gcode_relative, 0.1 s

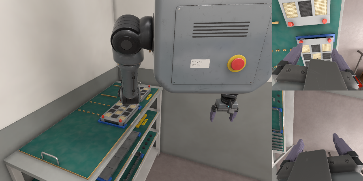R 283 -220 101, 20 0 -98, 1 -100 0, 94. L 562 310 124, 0 0 -100, -58 -81 0, 94. Base. Camera -570 177 656, 91 7 -41, 6 -100 -3

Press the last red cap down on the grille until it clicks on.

M2
